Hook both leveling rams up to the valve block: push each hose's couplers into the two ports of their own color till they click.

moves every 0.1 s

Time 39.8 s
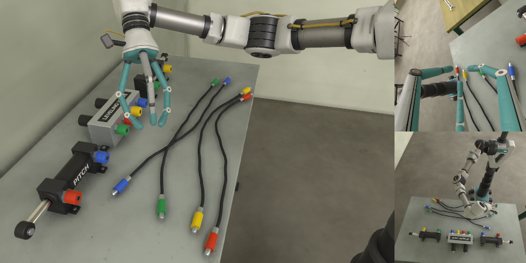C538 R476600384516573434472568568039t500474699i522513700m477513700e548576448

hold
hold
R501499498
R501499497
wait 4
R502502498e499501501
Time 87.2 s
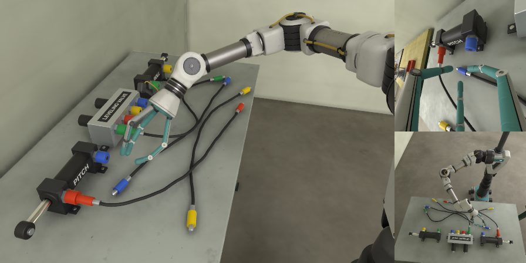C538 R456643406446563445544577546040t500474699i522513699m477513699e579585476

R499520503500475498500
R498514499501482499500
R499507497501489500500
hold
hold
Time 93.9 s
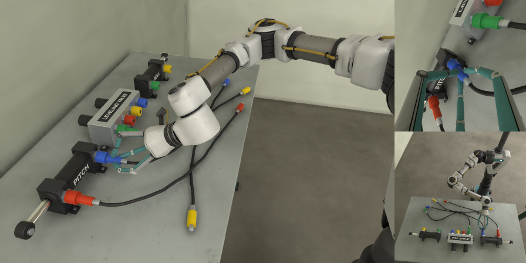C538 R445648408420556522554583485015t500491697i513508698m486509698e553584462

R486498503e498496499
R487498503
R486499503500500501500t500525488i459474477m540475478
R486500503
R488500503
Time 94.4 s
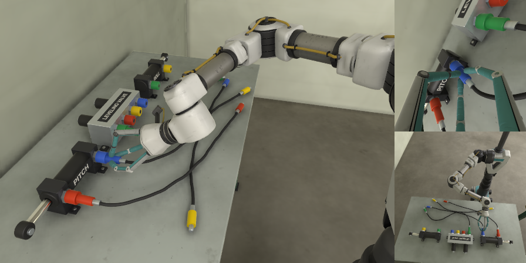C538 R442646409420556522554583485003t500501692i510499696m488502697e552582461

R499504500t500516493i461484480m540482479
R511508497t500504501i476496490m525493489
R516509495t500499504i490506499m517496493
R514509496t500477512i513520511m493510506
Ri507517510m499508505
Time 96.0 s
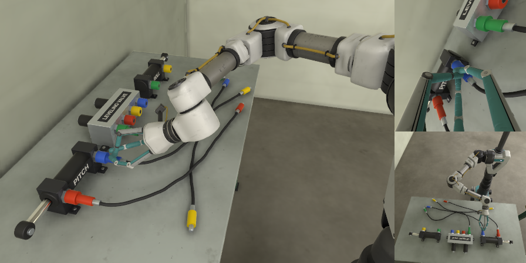C538 R445644408419555521553584485004t500502694i503486695m491499699e553582463

R533475512500502500500t500472505i522523504m486514500
R541476528500507500500t500474505i519523504e532486524
R544482543499512499500i508512501e537488525
R544490553499519499500e535493522
R542495557499523499500t500499500e531497518
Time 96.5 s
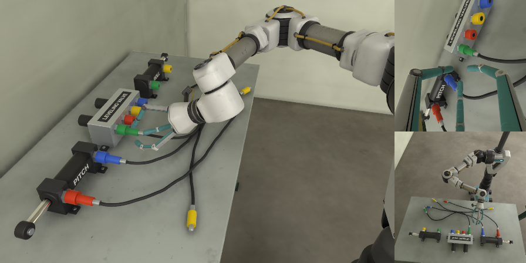C538 R463637424424556533550583476038t500475700i522512699m478512700e566578471

R539497558499525499500e527499514
R539498558499525499500e527499513
R538498559499525499500e527497512
R538498559499525499500
R538498560499526499500
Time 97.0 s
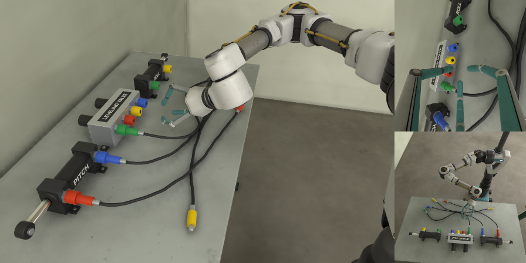C538 R481636452441557557539582457039t500474700i522513699m478513700e578577477

R538498560498526498500
R538498560498526498500
R537498560499525499500
R537499561499525499500e527496507
R537498561499525499500
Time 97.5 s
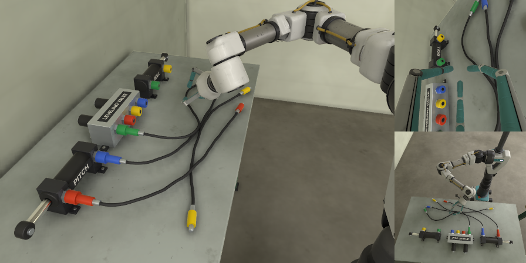C538 R499637479467560573521580444039t500474700i522513699m478513700e590576481

R537497561499526499500
R537498561499526499500
R537499562499525499500
R536501562498525499500
R536507561498525499500
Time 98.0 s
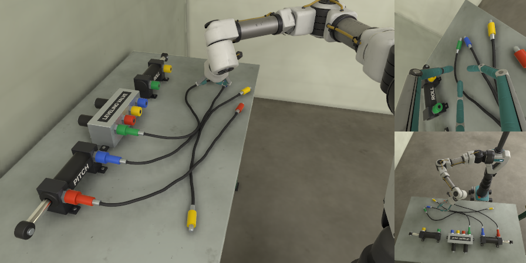C538 R518637507498563578499578437039t500474700i522513699m478513700e601575483

R533513559499525499500
R527522549499524499500e495504499
R520527538499523499500
R511525522499518499500
R505519511500512499500
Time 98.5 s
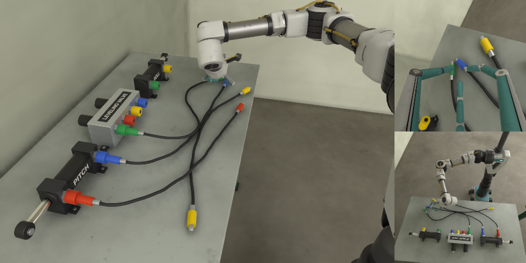C538 R529647525525564573480577439039t500474700i522513699m478513700e599577482

R502510503500506500500
hold
R501499499500501500500
hold
hold
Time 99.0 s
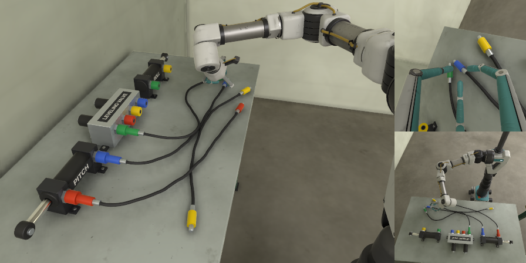C538 R530649525528564572477577440039t500474700i522513699m478513700e596578482

R501501502
R502504506
R504510512
R505514517
R507516519
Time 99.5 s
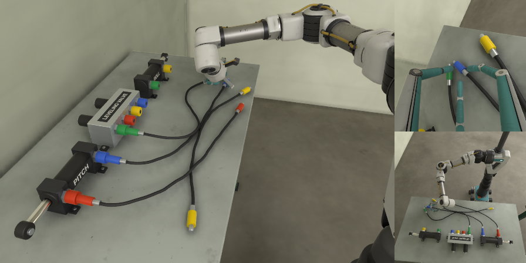C538 R531653530528564572478577440039t500474700i522513699m478513700e596579482

R507515519500499501500
R507513516
R506510512
R504507508
R503504505t500503500i498499500m503499500
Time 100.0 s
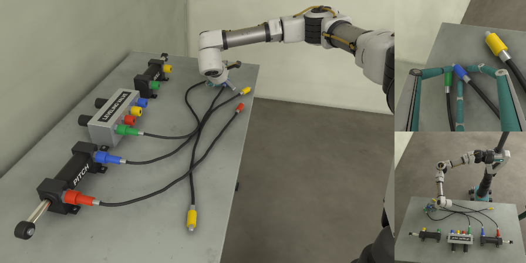C538 R533659536527564572477577440038t500474700i522511699m478511699e598581482

R501503502t500505500i496499500m504499500
R501503500t500505500i496499500m504499500
R501503499t500505500i496500501m504499501
Rt500505500i496500501m504500501
Rt500505500i496501501m504500501
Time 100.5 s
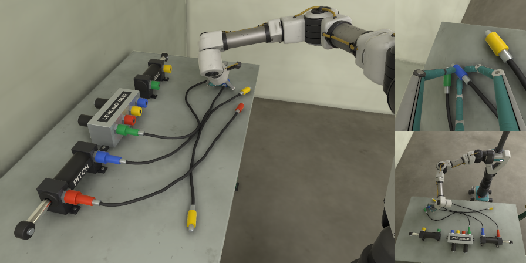C538 R533660537527564572477577440024t500481700i517507699m484507699e598581482

Rt500500499i500503500m505500500
Rt500499499m505499500
Rt500503499i497501499m502501499
Rt500517495i481493494m516493493
R501499499t500530489i465484485m531484484
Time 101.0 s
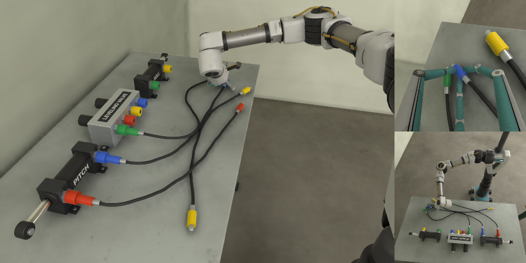C538 R533660537527564572477577440020t500482699i516506699m487505699e598581482

R500494498t500537484i456477476m542478476
R499487496500499500500t500535485
R496473492500494500500t500532487i457477476m542478476
R493460488500488500500t500528488i456475475m543477475
R487451479500480501500t500527489
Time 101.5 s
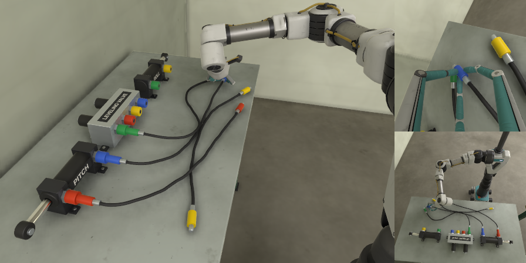C538 R531651535520564574483577438015t500488697i515507698m488505698e601579482

R481452470501475501500
R472461460501471501500
R466472453502469500500i456476475m543479475
R463485450501469500500
R462492449501468500500
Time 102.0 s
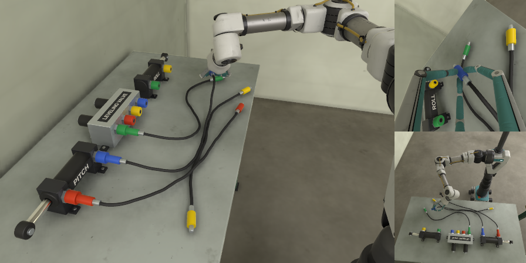C538 R515638518486563576510578438015t500488697i515506698m488506698e610575483

R461496449501468501500e505497500
R461498449501468501500i455477475m544479475
R461499449501469501500
R461500450501469501500
R460501451501468501500
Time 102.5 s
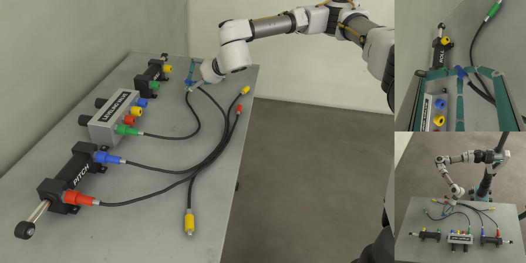C538 R495638496452561563536579451015t500488697i515506698m488506698e611574483

R460503453501468501500
R462508457501468501500
R465514463501468501500
R472520474500469501500t500526490i454478475m544480475
R480522484500471501500
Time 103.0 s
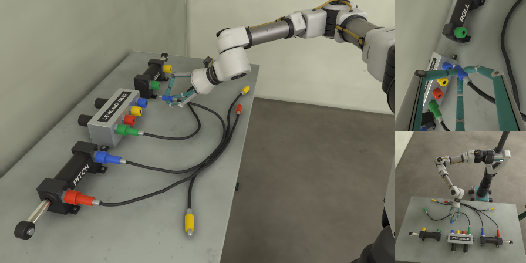C538 R477643478428560534554580474015t500488697i515507698m488506698e610576483

R488518494500477501500
R495513499500484501500
R498506501500491501500
Ri454479475m545480474
R501500499
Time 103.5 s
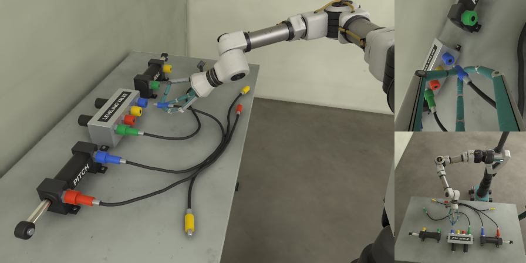C538 R474648477422560520557580485015t500488697i515507699m488507698e613577483

hold
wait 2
R496500499501501502500
R491500499502502505500t500524491i454480475m546480474e491500500
R486501500502503506500
R485499500502502506500
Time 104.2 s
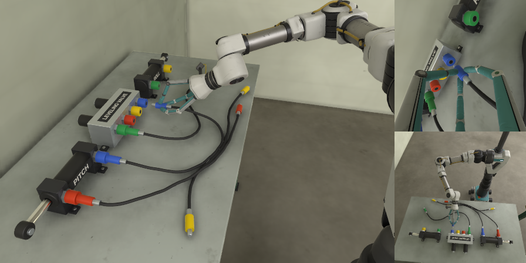C538 R472649477420556522554583485015t500488697i515507699m488507698e611577483

R488499501
R491499501
R493498501i453480474
R492498500
R491498500
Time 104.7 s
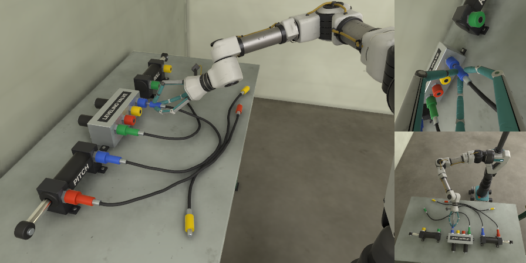C538 R467649478419553523551585485015t500489697i515507699m488507698e607578483

R491498501
R490498502t501523492m546482474
R489498502
R490499501
R490499501
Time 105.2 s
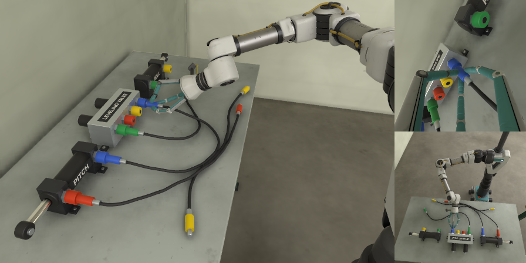C538 R464648479419553523551585485015t500491697i515510699m489509698e604578483

R490500502t501520493
R490500502t500526487i456474476m541473476
hold
hold
hold
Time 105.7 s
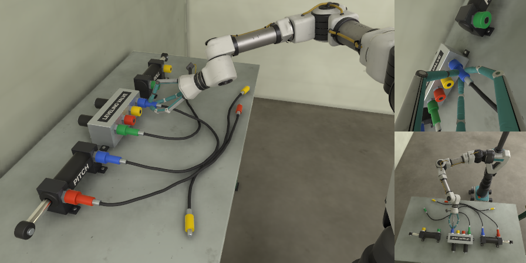C538 R463648479419554524551584485015t500491696i516509698m488509698e603578483

R494501500501501501500
hold
R496502500
R497501500
R498501500
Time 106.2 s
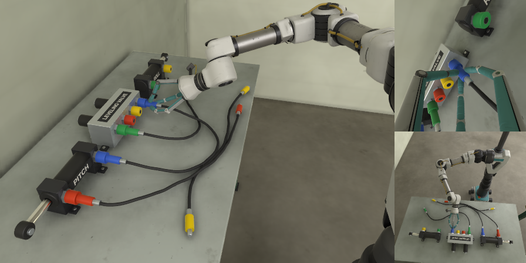C538 R463648479419553525551585485015t500491696i516509698m489508698e603579483

hold
hold
R499500499
R500500499
R501499499
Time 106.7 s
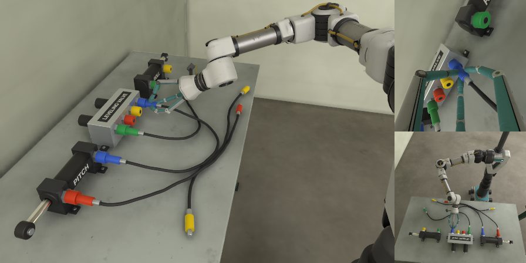C538 R463648479419553525551585485015t500490696i516508699m488508698e603579483

R502499499t500527488i456476477m541476477
R502499499
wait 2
R501499499t500514495i477488491m522487491
R500499499t500501500i500500501m500500501
Rt500499500i501500500m499500500
Rt500499500i501501500m499501500
R500499499t500499499i501501499m499501499
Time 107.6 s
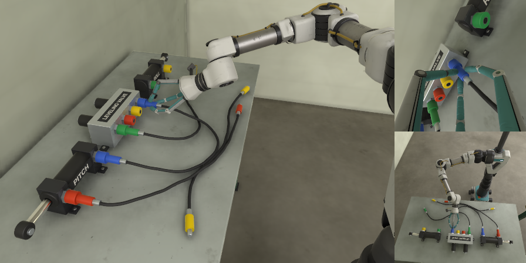C538 R463648479419553525551585485020t500488696i518509699m486509699e604579483

R501498499t500498500i501501500m499501500
R503497498t500498500i502501500m498501500
R506494497t500498500i501501500m499501500
R509489496t500499500i500500499
R513484495499502500500t500495502i501501500m496502500
R516481494499509500500t500491502i503502500m494503500
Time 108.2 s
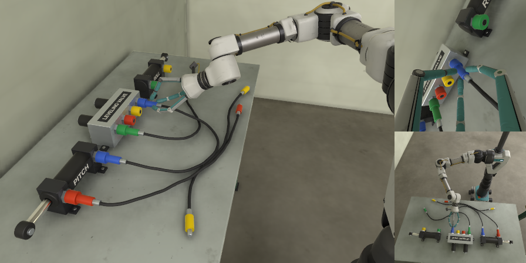C538 R466646478419553525551585485025t500484697i519510699m484510699e607578483

R519479494498516500500t500491503
R520480497498523500500i502502501m497501501
R521483502498527500500t500497501
R522486506498530500500e479499498
R522489509498531500500m499500500
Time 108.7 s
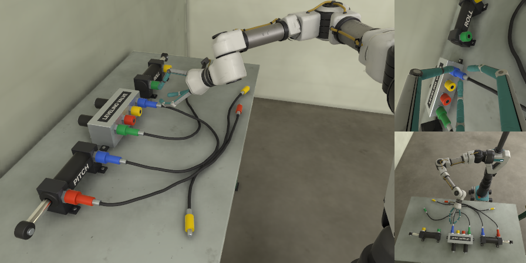C538 R474639479428554544544584469038t500475699i523513700m478513700e604577483

R521491512498532500500
R521494514498532499500
R520495516498532499500
R519497516498532499500
R518497517498532499500
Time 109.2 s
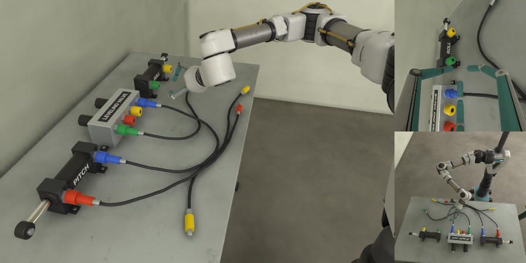C538 R486636488459557572522582448039t500474699i523513700m477513700e591578481

R518497518498532500500e469501491
R517498519498531500500
R517498519498531500500e473497491
R517499520497531499500e473493490
R517498521497531499500e474487490
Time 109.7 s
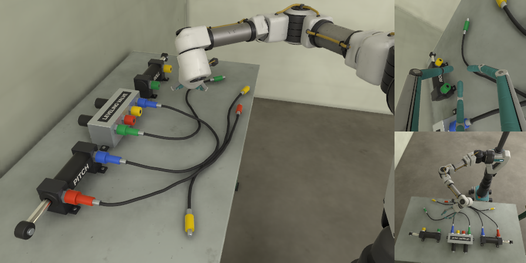C538 R496637497496560580496580440039t500474699i523513700m477513700e578578477

R517498521497531499500e475484490
R518499521498531500500e477484490
R518499521498531500500e477484489
R518500522498531500500e477487488
R518501523497531500500e477488487
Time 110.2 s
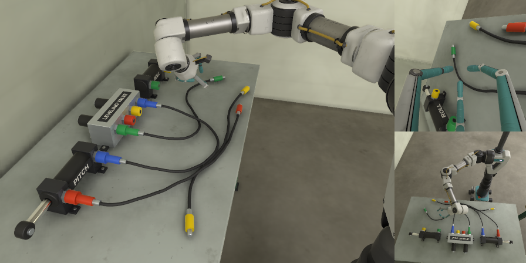C538 R506637506533563571469578445039t500474699i523513700m477513700e568571473

R518503523497531500500e474491485
R518505522497531500500e474497484
R517506521498531500500
R515508519498530500500
R513510515498528500500
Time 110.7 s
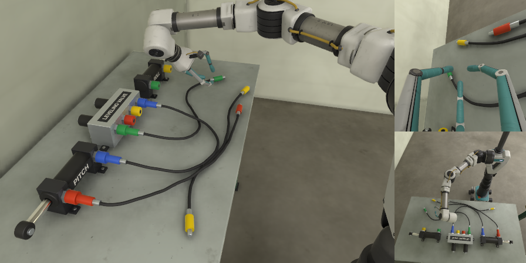C538 R514640514559565548449576460039t500474699i523513700m477513700e557570466

R510509509498522500500
R507506505499515500500
R504502501
R503500499501503500500
hold
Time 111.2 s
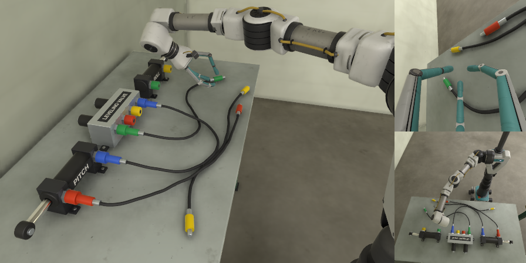C538 R518643516569566529440575474039t500474699i523513700m477513700e548575459

hold
hold
B500499500
B504491500
B510477500
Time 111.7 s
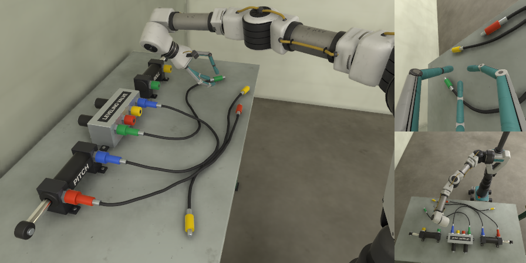C538 R517642518570565530440576475039t500474699i523513700m477513700e548575460

B517463500
B521454500
B521452500
B518460500
B512475500
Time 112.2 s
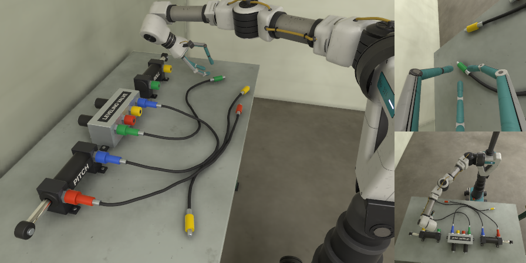C538 R514645544570566529440575474039t500474699i523513700m477513700e544575483

hold
hold
hold
hold
R503501500
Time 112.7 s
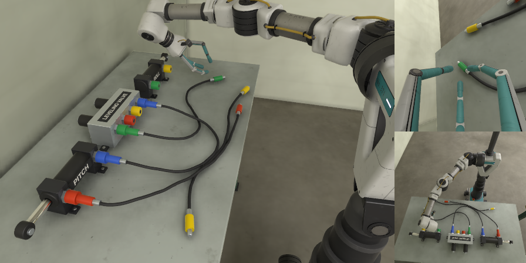C538 R512642541570565530440576475039t500474699i523513700m477513700e543574485

hold
hold
hold
hold
hold
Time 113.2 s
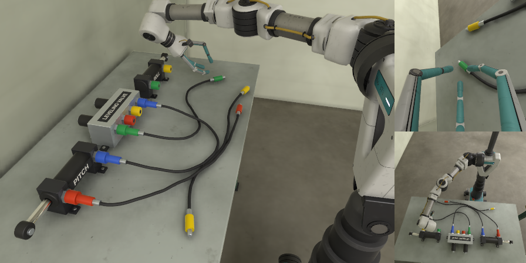C538 R513644543570565529440576474039t500474699i523513700m477513700e543575486

R504503498
R507509500
R512519503
R515525504
R519528506
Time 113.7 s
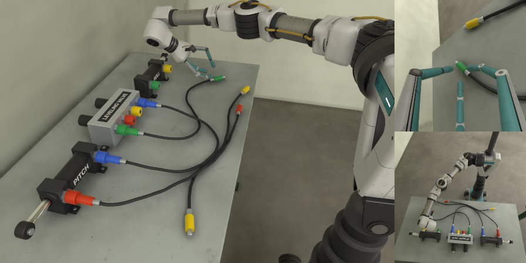C538 R517651544570565530440576474039t500474699i523513700m477513700e545578487

R520525506
R520519506
R517514505
R513509504
R509506501t500503500i497498500m503499500
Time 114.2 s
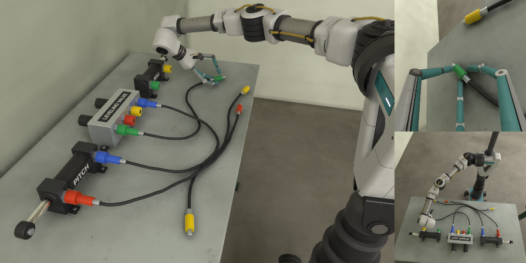C538 R523659547570565530440576474038t500474699i522512700m477512699e551581491

R505503500t500505500i495497500m505497500
R503503499i495498500
Rt500505500i495499500m505499500
Rt500505500i495499500m505499500
Rt500505500i495500500
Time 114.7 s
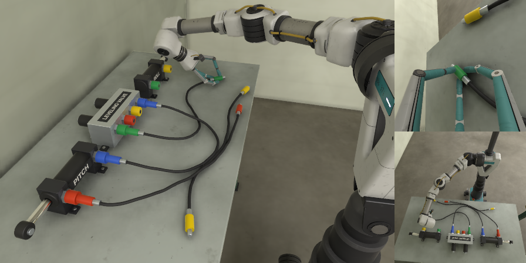C538 R524660548570565530440576474023t500481700i515507699m484507699e552582491

Rt500499500i499502500m500502500
Rt500513495i484493494m516493494
Rt500526489i469484485m532484485
Rt500536484i458477476m543477476
Rt500533486
R500497498t500531487
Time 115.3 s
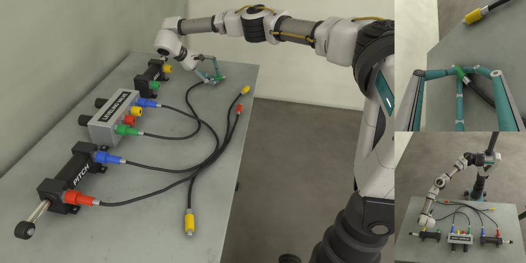C538 R524659548570565530440576475016t500486697i513505698m486506698e552582491

R500495497500499501500i458479476m542477476
R499488496500494501500t500529488
R499480494500489500500
R498473491501482500500
R497470488501476500500t500527489i457479476m543477475
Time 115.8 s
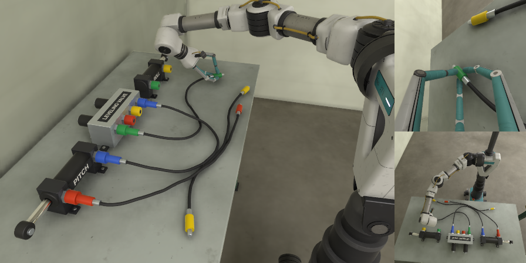C538 R523654547566565538443576468015t500487696i513505698m486506698e558577496

R496470485501472500500
R495471483501471499500
R492474481501471499500
R489477479501471498500t500526490i457480476
R488481478502471499500m544478475
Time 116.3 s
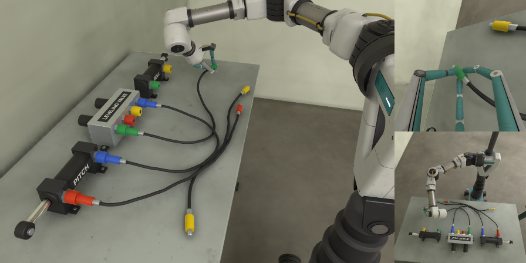C538 R518643542544564563462577449015t500487696i513505698m485506698e572568503

R487484476502471499500
R487487475501471499500
R486489475501471499500i456480475
R486492475501471499500
R485494476501471499500e520494506
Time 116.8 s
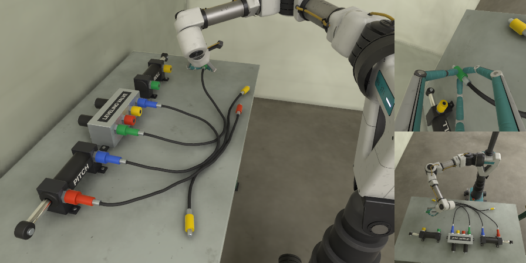C538 R510638533513562578489579439015t500488696i513506698m486507698e581565506

R485496476501470499500
R485497476502470499500i455481475m545478475
R485498476502470499500
R485500477501471499500
R484500478501471499500t500524491m544479476
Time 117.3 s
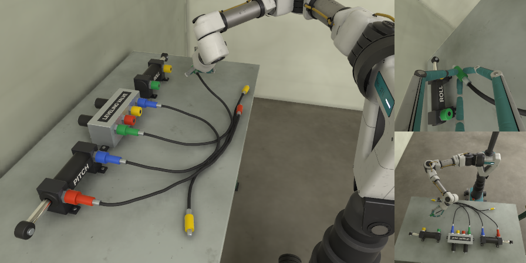C538 R500637524479560577517580443015t500488696i513506698m485507698e590565508

R484501479501470500500
R484502479501470500500i455481475m545479475
R484504480501470500500e534505504
R484507481501470499500
R483510483502470499500i454482474
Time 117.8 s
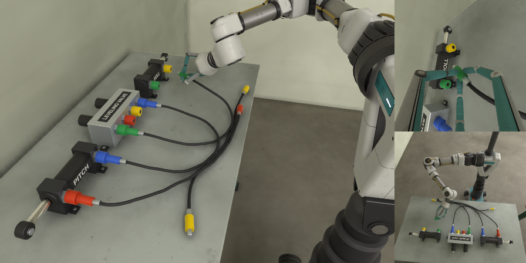C538 R491639514448559561541580457015t500488697i513506698m486507698e603567510

R485513487502470500500
R487515491501470500500
R491515495501471499500
R495513498501473499500t500523492m545480475
R497509500501478500500
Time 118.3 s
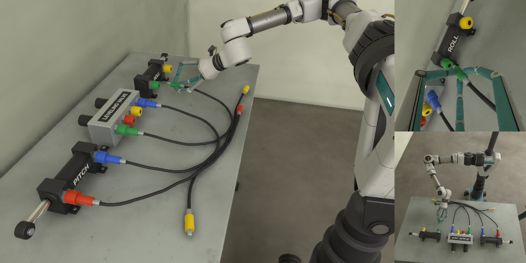C538 R484646509428560535557580481015t500488697i512507698m485507698e616571509

R499505501500485501500
R500501500500492501500
hold
R500499498500499500500
Rt500522491i453482473m546481474
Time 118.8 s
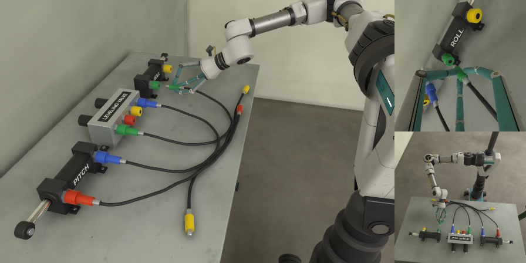C538 R483648509423559525558581489015t500488697i512507698m485507698e621573509

hold
R500498499
R496499500501499502500t500521492i454482474
R491500502502497504500
R487502502502497504500
